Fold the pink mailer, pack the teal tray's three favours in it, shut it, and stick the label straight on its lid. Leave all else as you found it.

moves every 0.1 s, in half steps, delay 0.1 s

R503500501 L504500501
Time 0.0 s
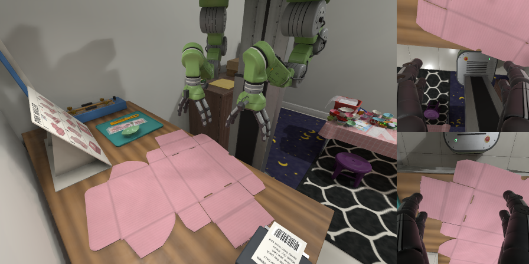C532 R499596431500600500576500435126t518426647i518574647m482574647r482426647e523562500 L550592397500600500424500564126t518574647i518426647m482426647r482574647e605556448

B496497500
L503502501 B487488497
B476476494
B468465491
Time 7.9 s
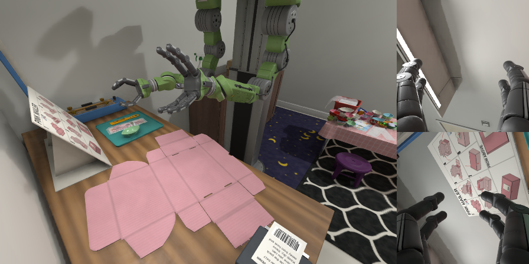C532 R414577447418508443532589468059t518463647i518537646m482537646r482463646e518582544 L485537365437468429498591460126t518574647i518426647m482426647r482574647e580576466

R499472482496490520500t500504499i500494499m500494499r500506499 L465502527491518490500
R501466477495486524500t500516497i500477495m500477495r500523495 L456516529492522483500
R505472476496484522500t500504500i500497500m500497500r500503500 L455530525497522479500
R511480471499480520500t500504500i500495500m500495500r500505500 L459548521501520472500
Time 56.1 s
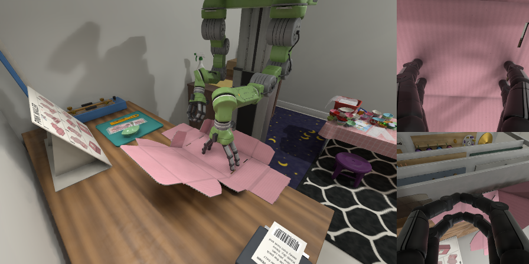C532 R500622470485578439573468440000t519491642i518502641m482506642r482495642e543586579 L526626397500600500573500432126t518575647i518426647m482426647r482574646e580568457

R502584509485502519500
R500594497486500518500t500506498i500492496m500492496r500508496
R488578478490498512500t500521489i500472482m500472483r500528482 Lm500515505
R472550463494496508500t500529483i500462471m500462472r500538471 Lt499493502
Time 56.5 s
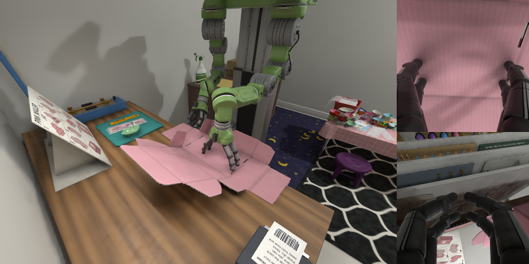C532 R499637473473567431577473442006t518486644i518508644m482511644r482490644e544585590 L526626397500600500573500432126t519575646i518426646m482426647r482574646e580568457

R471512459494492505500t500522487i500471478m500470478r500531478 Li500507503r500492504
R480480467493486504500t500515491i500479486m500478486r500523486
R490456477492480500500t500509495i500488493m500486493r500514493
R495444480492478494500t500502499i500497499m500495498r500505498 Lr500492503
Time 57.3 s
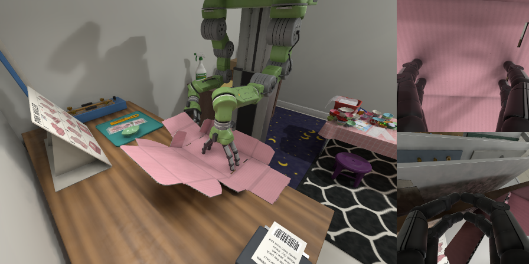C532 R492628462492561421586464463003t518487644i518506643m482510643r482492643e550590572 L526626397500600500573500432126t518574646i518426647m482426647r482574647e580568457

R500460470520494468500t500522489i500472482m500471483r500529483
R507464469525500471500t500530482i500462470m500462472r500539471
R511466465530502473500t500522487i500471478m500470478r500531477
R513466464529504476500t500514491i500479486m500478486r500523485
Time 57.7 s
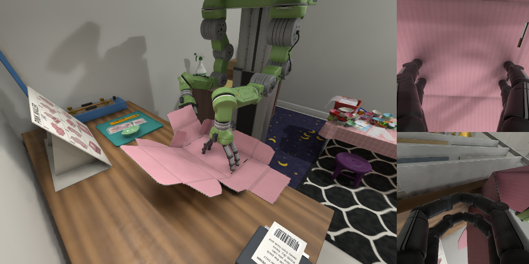C532 R492619457510569429578450462000t518492642i518502640m482505641r482495641e539592559 L526626397500600500573500432126t518574646i518426647m482426647r482574647e580568457

R512456457529506481500t500508496i500488493m500487493r500514492
R514446450527508488500t500501499i500496498m500496498r500505497
R517446444524508494500t500494502i500506503m500505502r500496502
R524454443521506497500t500491503i500510505m500510504r500491504
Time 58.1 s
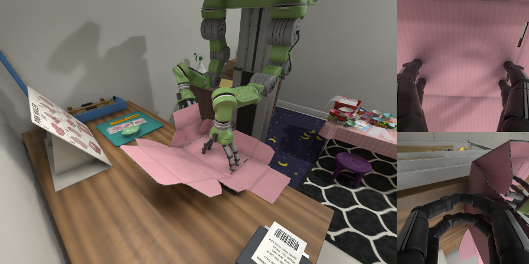C532 R494608447517581444568449447000t518491642i518503641m482506641r482494641e525587541 L526626397500600500573500432126t518574646i518426647m482426647r482574647e580568457

R535468444519502497500 Lt499495503
R546484447514498495500t500506497i500493496m500492496r500508496
R536496465509498498500t500522489i500473482m500471483r500529482
R516502485t500530483i500464472m500461472r500539471 Lm500515504
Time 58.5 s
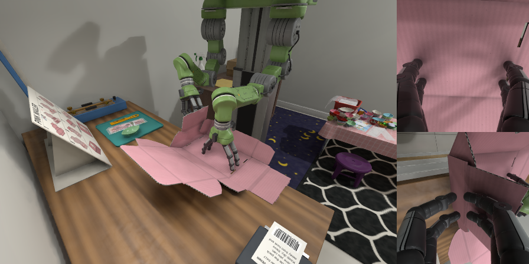C532 R500602437519586453566453441007t518485644i518507644m482512644r482489644e521582531 L526626397500600500573500432126t518574647i518426647m482426647r482574647e580568457

R504504496t500522487i500473479m500470478r500530478
Rt500515491i500481487m500478486r500522486 Lt500495501
Rt500508495i500489494m500487493r500513493 Lm500514504
Rt500502499i500498499m500496498r500505498 Lt500496501
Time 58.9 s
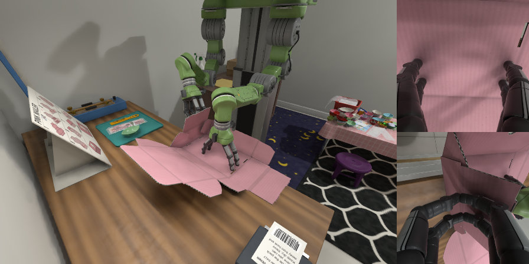C532 R502601436519587454566454440000t518491642i518501640m482505641r482496641e521581529 L526626397500600500573500432126t518574647i518426647m482426646r482574647e580568457

Rt500495502i500507504m500505503r500495503
Rt500492503i500512505m500509504r500491504
Lm500514505
Rt500505498i500496498m500493497r500507497 Lt499496502
Rt500521490i500475485m500473484r500527484
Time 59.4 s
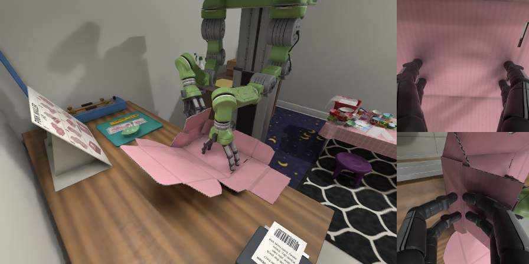C532 R502601436519587454566454440009t518484644i518509644m482513644r482488644e521581529 L526626397500600500573500432126t519574647i518426647m482426646r482574646e580568457

Rt500530482i500462472m500461472r500539471
Rt500523486i500470477m500469477r500531476 Lt499496501i500506502
R499478501507502507500t500514492i500480486m500477485r500523485
R493438507515502519500t500493502i500504501m500501500r500498500
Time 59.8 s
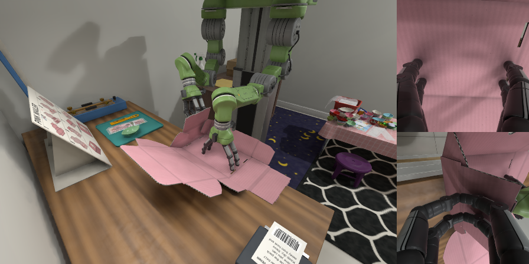C532 R502601436519587454566454440000t518492642i518501640m482505640r482496640e521581529 L526626397500600500573500432126t518574647i518426647m482426647r482574647e580568457

R478428520519504523500t500485504i500520506m500517505r500483505
R457448536520504522500t500475504i500533507m500529506r500470506
R438474551519502518500t500476503i500540506m500531505r500469505
R425490560519502515500t500480501i500539501m500525502r500474502
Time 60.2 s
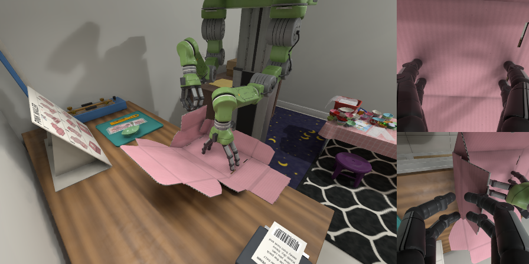C532 R496589440506593464570471434023t518477645i518516645m482519645r482482645e520572525 L526626397500600500573500432126t518574646i518426646m482426647r482574647e580568457

R419500566518502514500t500484500i500535497m500519500r500480500
R419502566518502514500t500484500i500519498m500517500r500483500 Lm500514504
R443502550515502511500t500484500i500509500m500517500r500483500 L511526509
R475502523t500484500i500506501m500517500r500483500 L511500509m500512504
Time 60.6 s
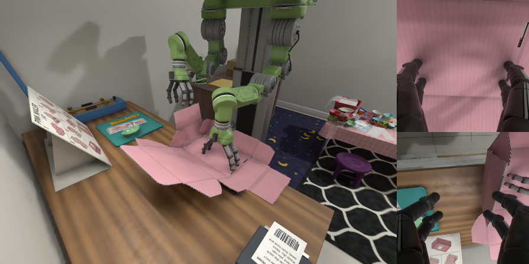C532 R480587454496597476571485431089t518453646i518558646m482547647r482453647e518567528 L526626397500600500573500432126t518574646i518426646m482426647r482574647e580568457

R495504507t500484500i500510501m500517499r500483499 L509470510504498499500t500494501i500507501m500509501r500492501
Rt500484500i500513500m500517499r500483499 L506444516504492507500i500504499m500504499r500490499
Rt500491500i500510500 L502428523508486515500t501492499i500506498m500503497r500492498
Rt500493500 L502426528512480522500t501491499i500509499m500507498r500492499e495480480
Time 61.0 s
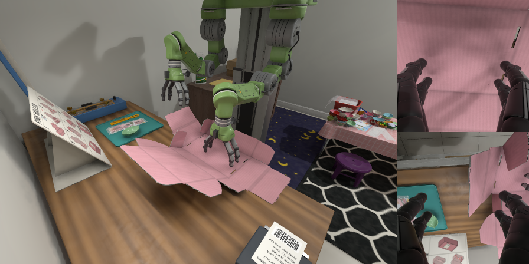C532 R476587456495598479571489430122t519431647i518569647m482568647r482431647e517566529 L527620398499600502575503434119t518569648i518433648m482436648r482565648e582565458

R504502507t500498500 L500430530513478523500t500491499i500511499m500510499r500489499e498492480
Rr500501500 L499432528514478525500t500492500i500512500m500511500r500488500e497496481
Rt500501500 L499450520512484519500t500493500i500512500m500512500r500488500e491494478
L502480511507492507500t500493500i500513500m500512500r500488500e484496474
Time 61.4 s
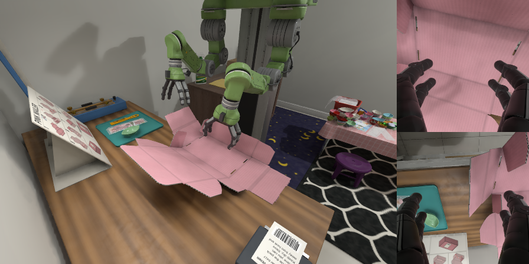C532 R476587457494598479571489430126t519425647i518575646m482574646r482425646e517566529 L526604403481598509582521447097t518558647i518445646m482445647r482552646e586562460

Lt500493500i500512500m500512500r500488500e480500472
L503502506t500492500i500512500m500512500r500488500
Lt500492500i500512500m500512500r500488500
Lt500491500i500512500m500512500r500489500
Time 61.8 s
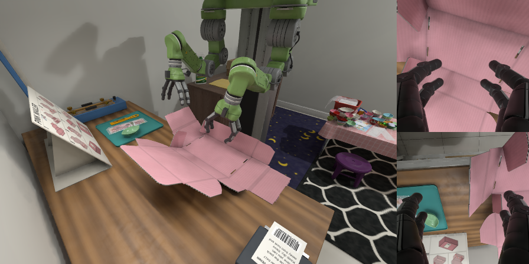C532 R476587457494598479571490430126t519426647i518575646m482574646r482426646e517566529 L525601404478597511583525451073t518548647i518459647m482459647r482538647e586561460

Lt500491500i500505500m500505500r500495500
Lt500489500i500505500m500505500r500496500
R504502504 Lt500488500i500503500m500503500
R504494504e481492474 L503494506t500496500i500508499m500508499r500492499e481494474
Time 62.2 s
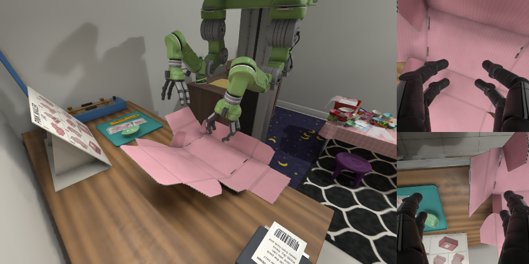C532 R476587457494598479571490430126t519426647i518575646m482574646r482426646e517566529 L525601404478597512583525451049t518535647i518470647m482470647r482529647e586561460

R504478504e481478474 L503476506t500487496i500524493m500524493r500478493e481480474
R503460506e481464474 L504460504t500498500i500501500m500501500r500499500e481466474
R503456506e481458474 L505456506t500499500i500494501m500494501r500507501e481460474
R505458506e481458474 L505458506t500503502i500488503m500488503e481458474
